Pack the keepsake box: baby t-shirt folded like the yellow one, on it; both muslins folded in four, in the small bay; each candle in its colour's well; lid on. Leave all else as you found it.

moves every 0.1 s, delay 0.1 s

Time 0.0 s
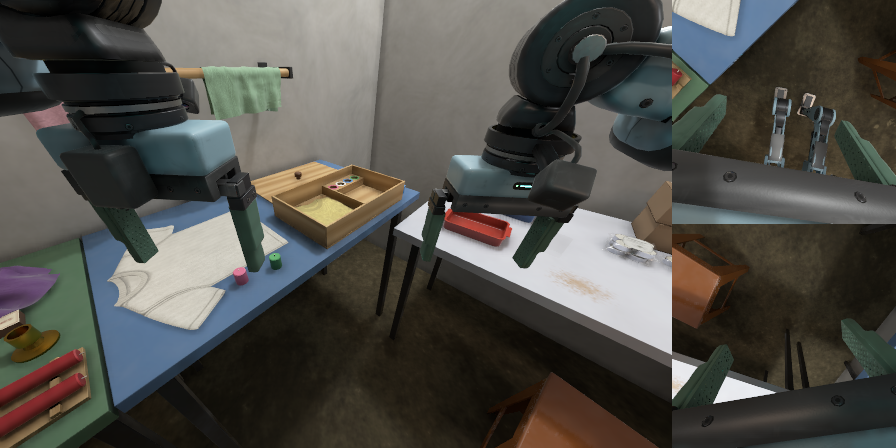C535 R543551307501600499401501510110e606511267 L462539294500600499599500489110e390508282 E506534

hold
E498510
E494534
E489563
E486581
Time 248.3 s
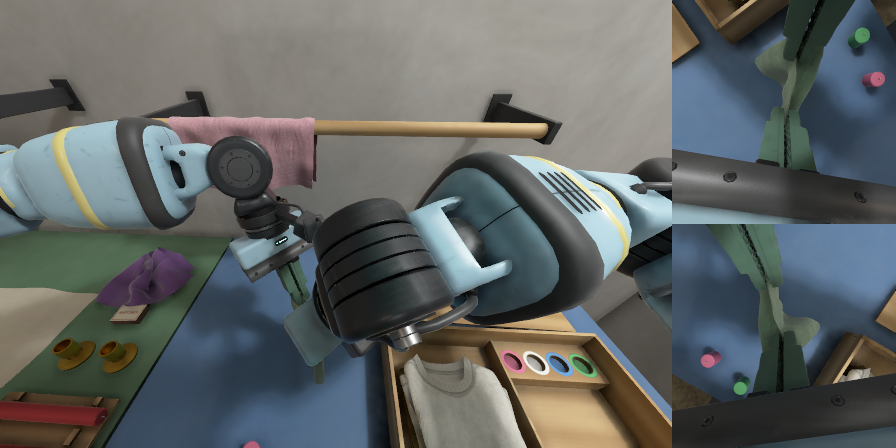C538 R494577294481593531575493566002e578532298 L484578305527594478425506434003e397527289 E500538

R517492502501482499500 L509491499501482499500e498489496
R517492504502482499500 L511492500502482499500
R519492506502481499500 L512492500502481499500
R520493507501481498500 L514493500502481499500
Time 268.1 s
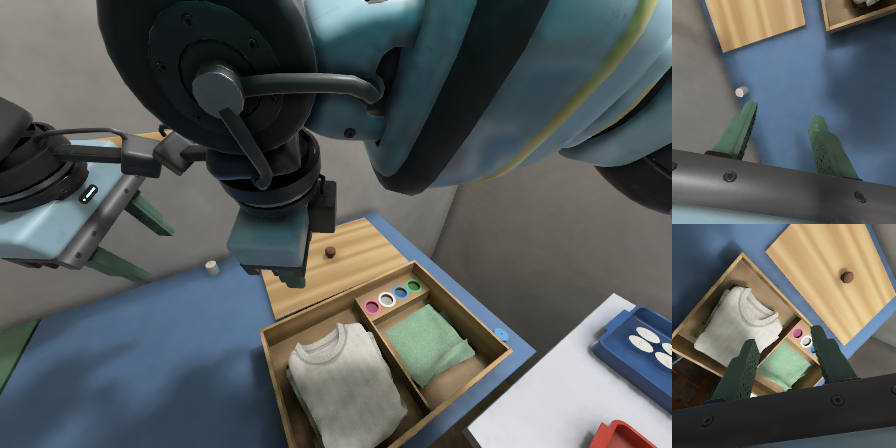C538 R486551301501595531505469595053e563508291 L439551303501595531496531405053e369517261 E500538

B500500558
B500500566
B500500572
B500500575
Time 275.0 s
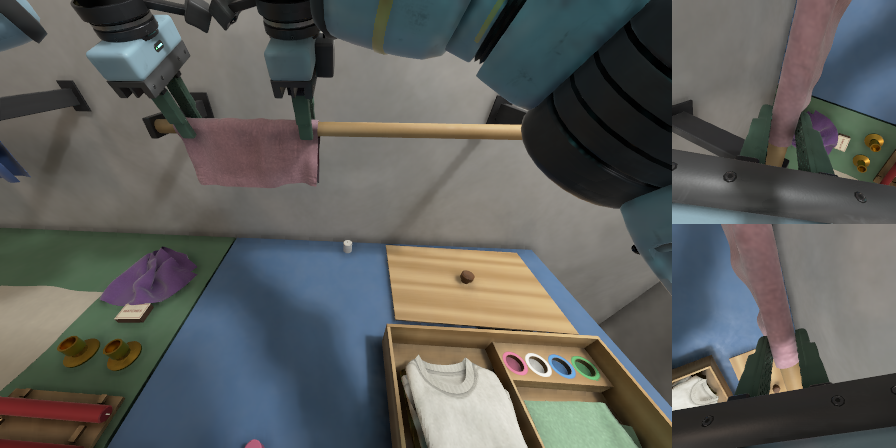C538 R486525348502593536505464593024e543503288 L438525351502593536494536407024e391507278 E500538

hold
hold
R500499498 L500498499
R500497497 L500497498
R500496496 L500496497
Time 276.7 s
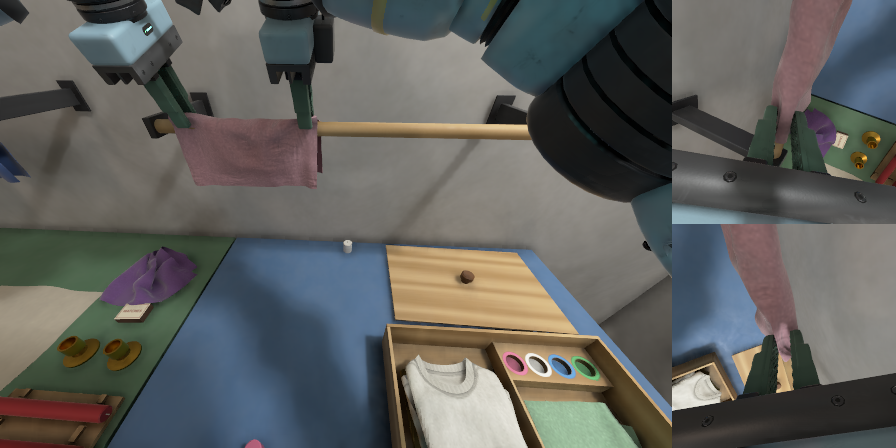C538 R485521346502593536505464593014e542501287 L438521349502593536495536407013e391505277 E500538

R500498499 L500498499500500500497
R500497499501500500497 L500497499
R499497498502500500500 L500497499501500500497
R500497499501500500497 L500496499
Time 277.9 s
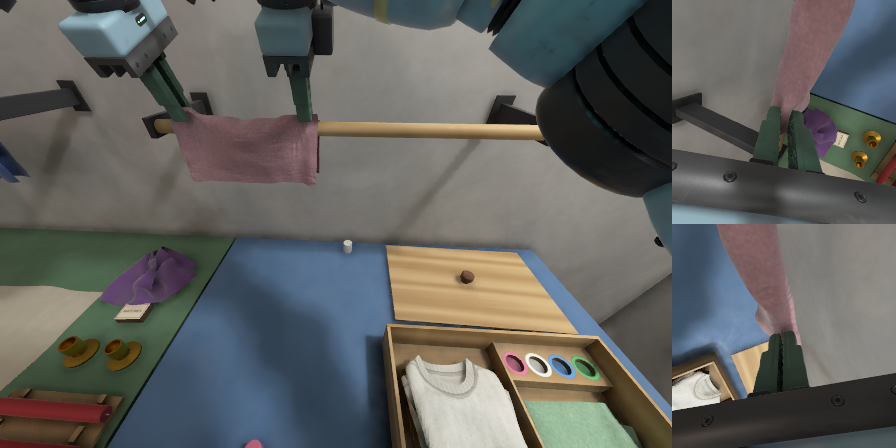C538 R485519345502593537505463593002e543500286 L438519348502593537495537407010e391505276 E500538

hold
hold
hold
hold
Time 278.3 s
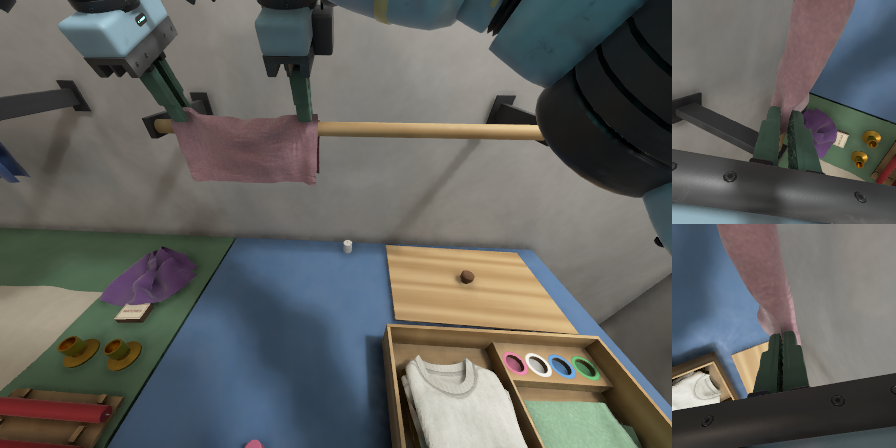C538 R485519345502593537505463593002e543500286 L438519348502593537495537407010e391505276 E500538

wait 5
L500500500500500500495
L500500499500500500495
R500498496502500500500 L500498496502500500500
R500496492504500500500 L501496492504500500500
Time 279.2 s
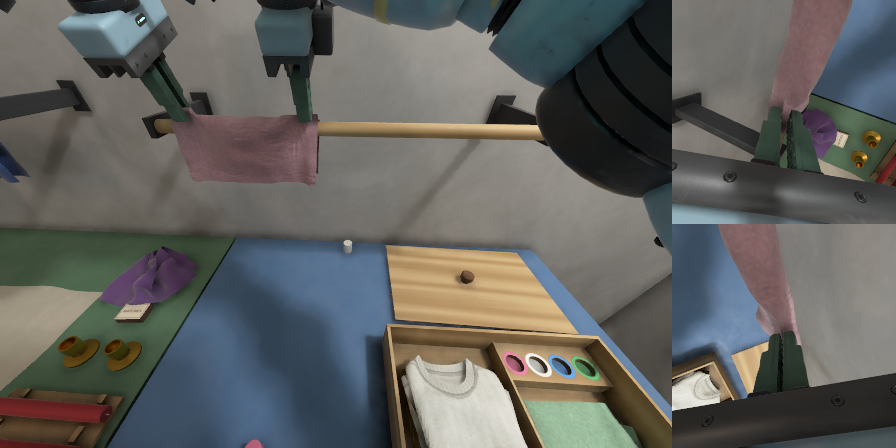C538 R485519345502593537505462593002e543500286 L438519348502593538495538407008e391505276 E500538

R501495489505500500500 L501495488504500499500
R501496486504500499500 L502496486504500499500
R502498483504500499500 L502499483504500500500e488497488
R502500480503500500500 L503500480503500500500e487498487
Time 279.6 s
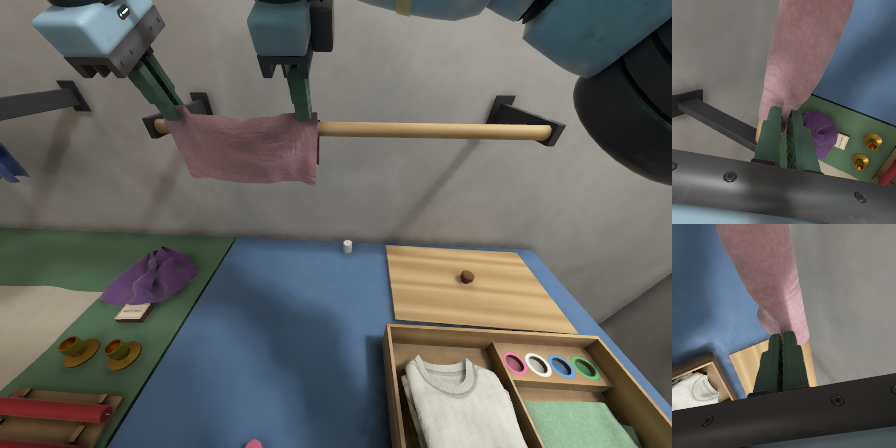C538 R486518340503590544505456590002e548499286 L439517343503590544495544410008e387505273 E500538

R505501477503500500500 L504501476503500500500
R506502475503500500500 L506503475503500500500
R506506475 L507507476
R507512477 L508511477
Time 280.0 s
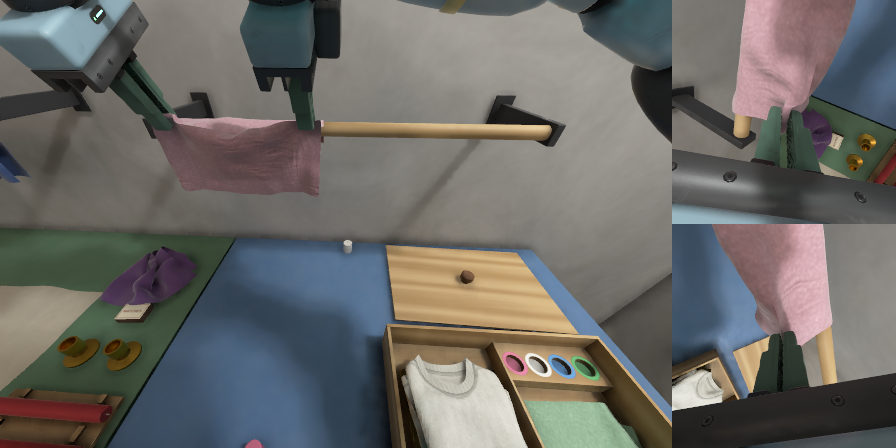C538 R488519328503588548505452587002e557497286 L441519331502588548495548413008e381505268 E500538

R509522479498500500500 L509521478498500500500
R510530480 L510530479
R510535484497500500500 L511535485498500500500e494508499
R511537490 L512537491497501500500
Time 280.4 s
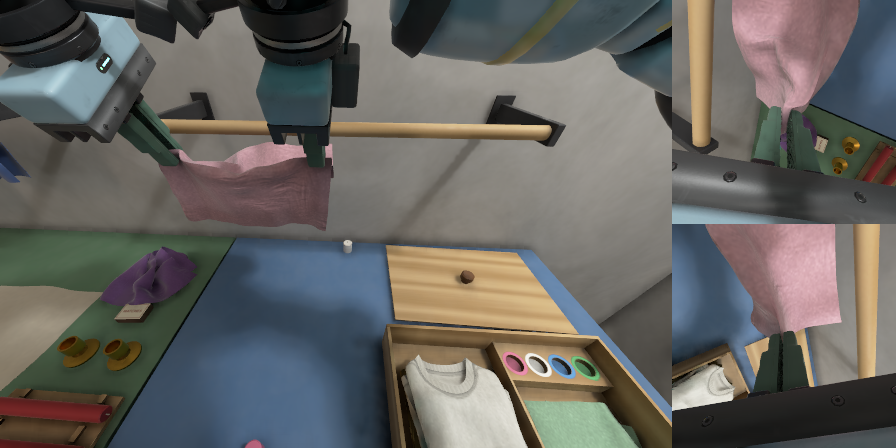C538 R492529321502588547505453588002e563499288 L445529323502588547495547412008e378508267 E500538

R512538498497500500500 L512538497496501500500
R513540503496500500500e516517507 L512540503496500500500
R513542507496500500500e515521508 L513542507497500500500
R512543509496500500500e514523508 L513543508497500500500
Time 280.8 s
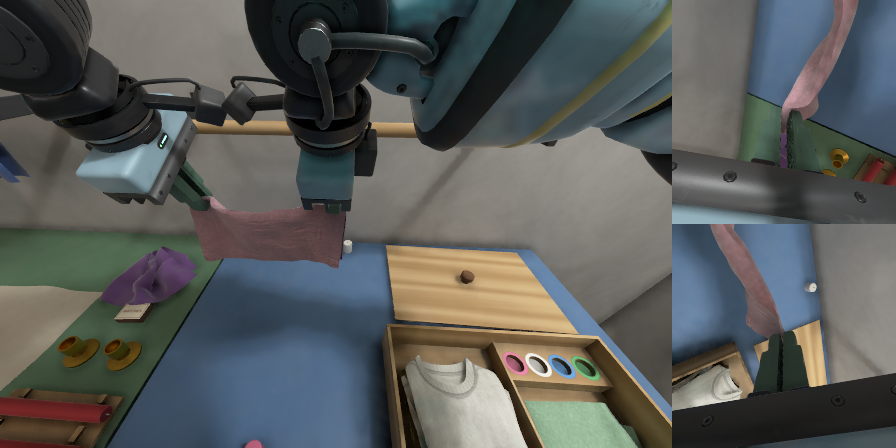C538 R498548320502591542505458591002e572509292 L450548323502591542495542409008e379514271 E500538

R511543511496500500500 L512542510497500500500
R510541512497500500500 L510541512496500500500e508514514
R509537515498500500500 L508538516497500500500e508513513
R507534519498500500500 L507534519498500500500e510512513
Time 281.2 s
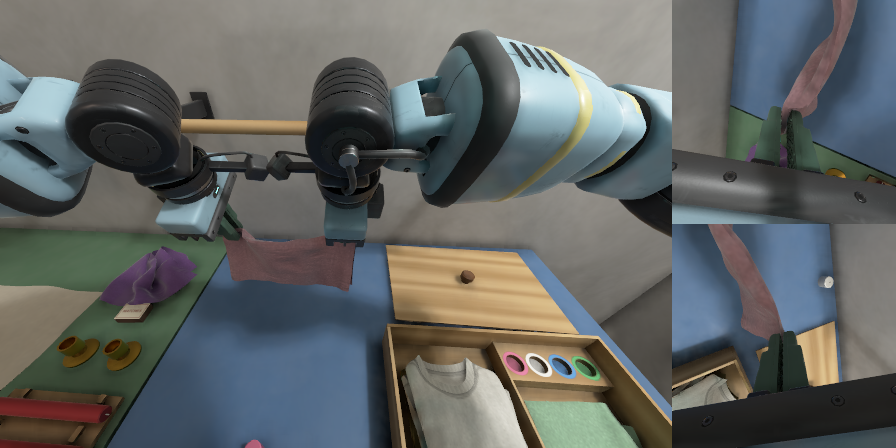C538 R502564324502593538505462592002e576517294 L455563327502593537495537407008e381518276 E500538

R506531523498500501500 L506531522498500500500
R506529524498500501500 L505529523
R505528518 L504528518499500500500
R502527509499500500500 L502527509499500500500
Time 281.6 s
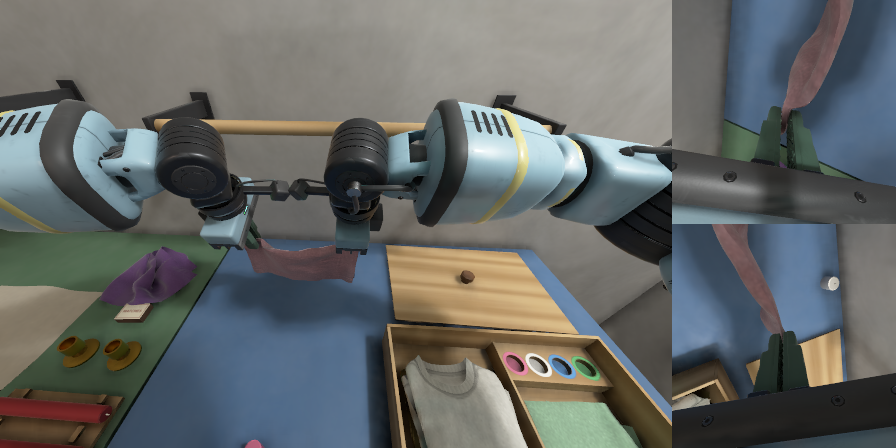C538 R504579334502594535505465594002e578527297 L457578337502594534495534406008e387526283 E500538

R500524498 L500524498
R499523489 L499522489
R499522482 L499522482
R498521479 L499521478e493506496
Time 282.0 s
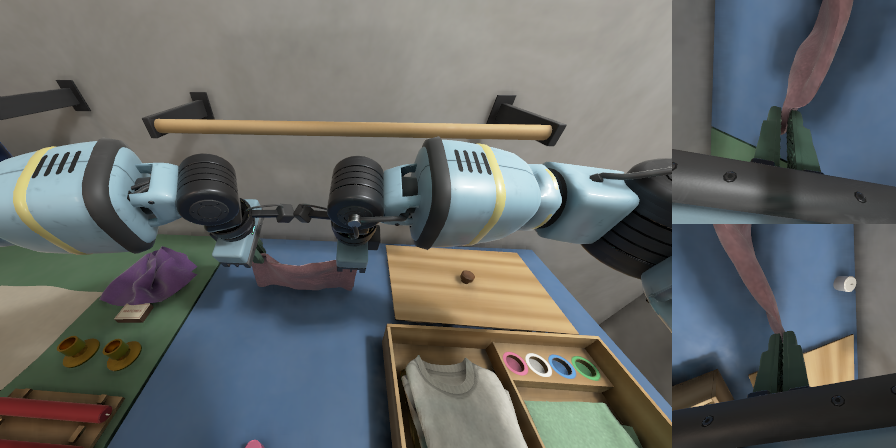C538 R504589331502594534505466594002e579533298 L457589333502594534495534406008e385531283 E500538

R498520474 L498520474e492505495
R498519471 L498519472e491506495
R498519472 L498520472
R498520475 L499520475
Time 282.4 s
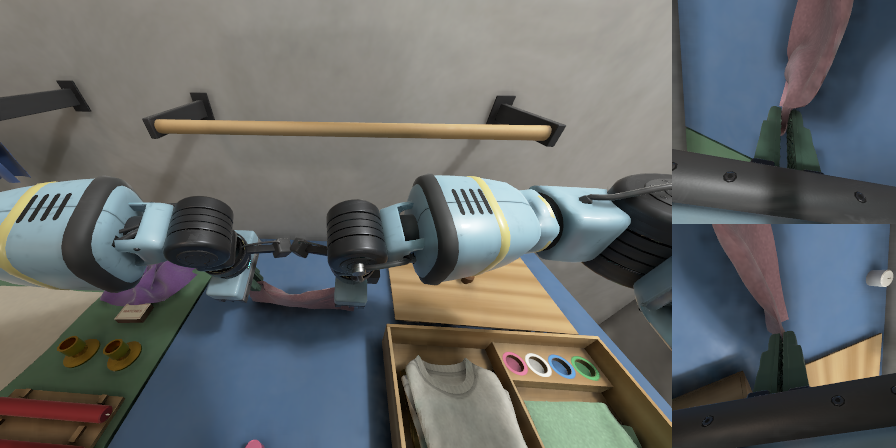C538 R504596321502594534505465594002e579535298 L456596323502594534495534406008e383533281 E500538

R498520478 L499520478
R499520479 L499519479
R499518481 L499517480
R499516482 L499516482
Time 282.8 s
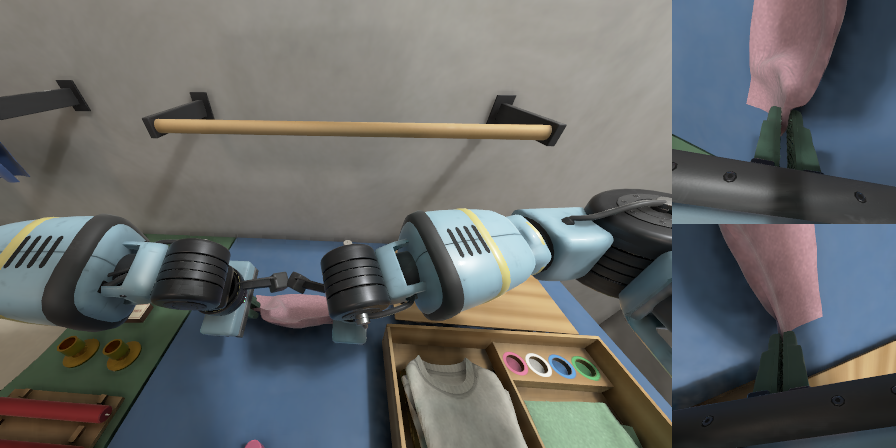C538 R503605310501594534505466594002e578541299 L456605313502594534495534406008e380538280 E500538

R499515483e494505501 L499515484
R499513485 L499514484
R499512486 L499512485
R499511486 L499511487
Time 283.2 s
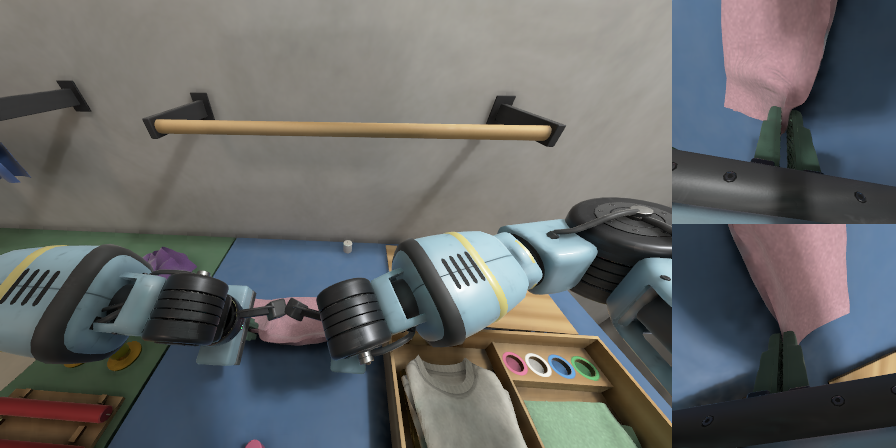C538 R503611304502594534505466594002e576543299 L456611307502594534495534406008e379541279 E500538

R499510488 L500509489
R500509490 L500508489
R500505494 L500505493
hold
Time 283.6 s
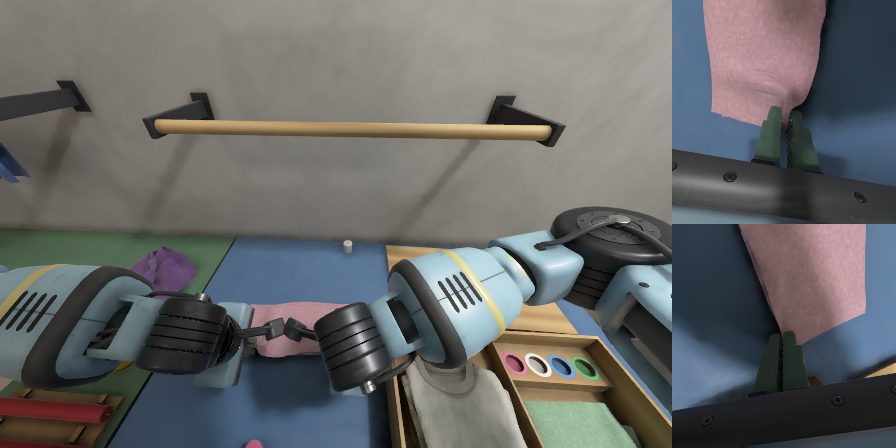C538 R502615299501594534505466594002e574547299 L455615302502594534495534406008e379545279 E500538

hold
R500500500
R500500500500500500505 L500500500500500500504
R500500499
R500500499500500499504 L500500499500500500508e499498500
R500500499 Le499498500
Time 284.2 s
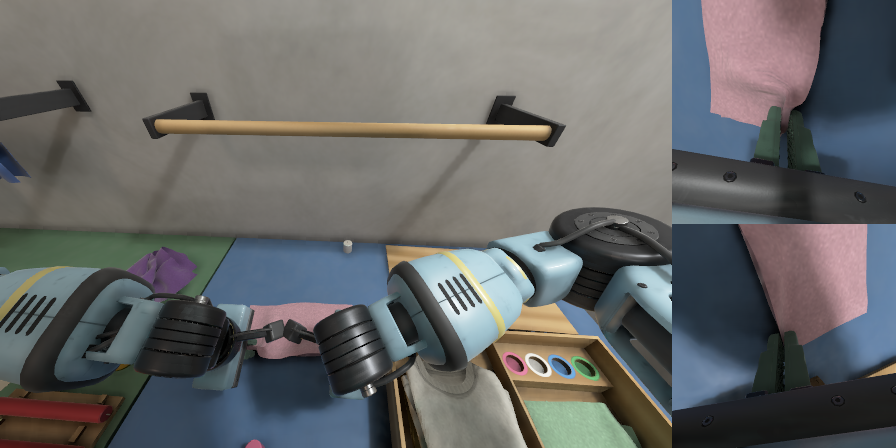C538 R502615299502594534505466594006e574547299 L455615302502594534495534406010e379544279 E500538

R500500499500500500505 L500500499500500500510
R500500498 L500500498
R500500498500500500504 L500500498
R499500498 L499500498
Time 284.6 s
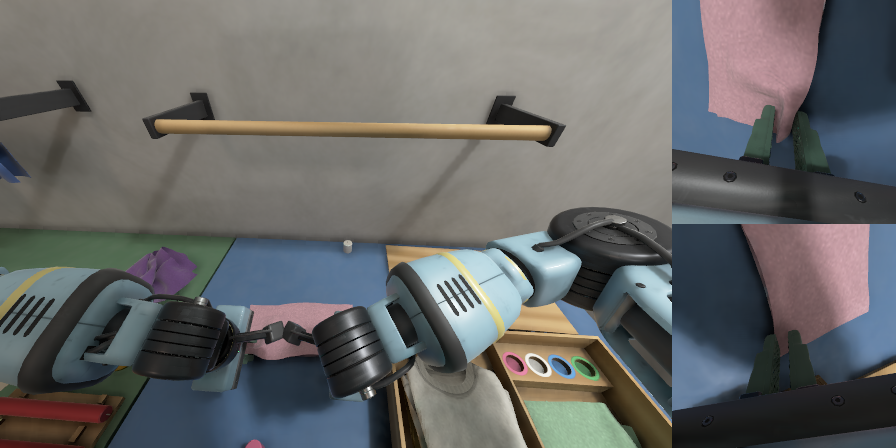C538 R502615298502594534505466594015e574547299 L455615301502594534495534406020e379544279 E500538

R499500498500500500505 L499500498
R500500498 L500500498
R500500498500500500505 L500500498500500500505
R500500498 L500500498
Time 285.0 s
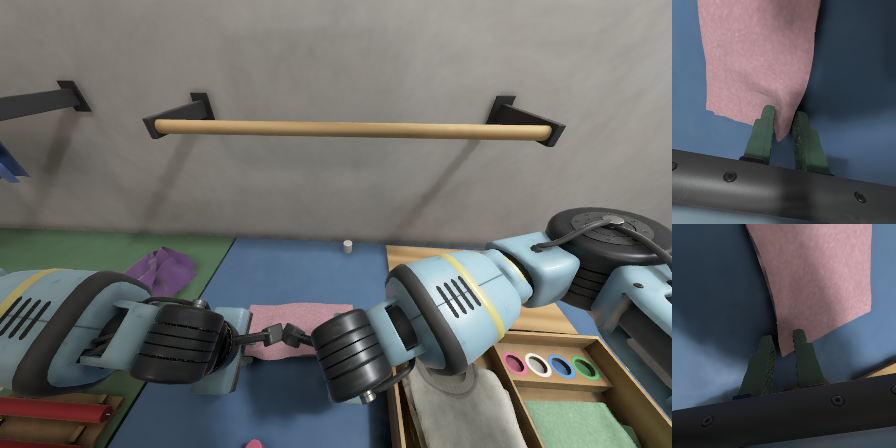C538 R502615297502594534505466594024e574547299 L455615300502594534495534406020e379544279 E500538

R500499497499500500504 L500499498500500500503
R500495497 L500496497498500500500
R500491498498500500503 L500492497497500500504
R500488498497500500500 L500487498497500500500
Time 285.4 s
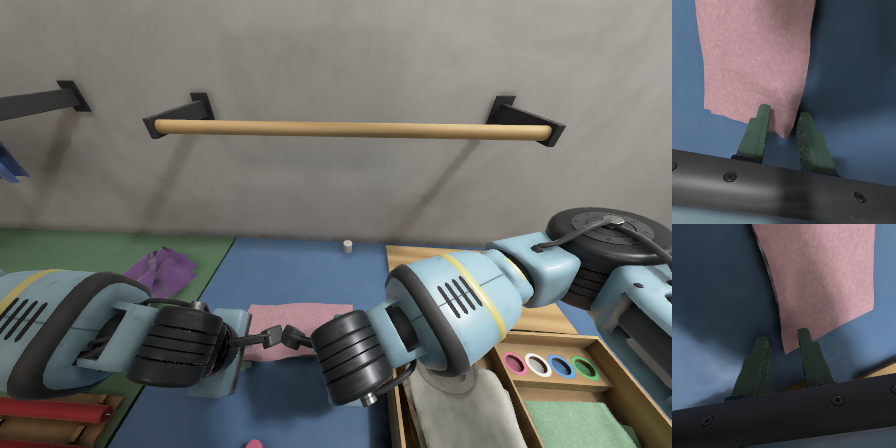C538 R502614296502594533505466594029e574547299 L455614299502594533495533406028e379544279 E500538

R500485498497500500504 L500485498497500500504
R500484498497500501500 L500485498497500500500
R500487498497501501500 L501486499497501500500e499489499
R498490498497507503500 L501490502496508500500e498489497
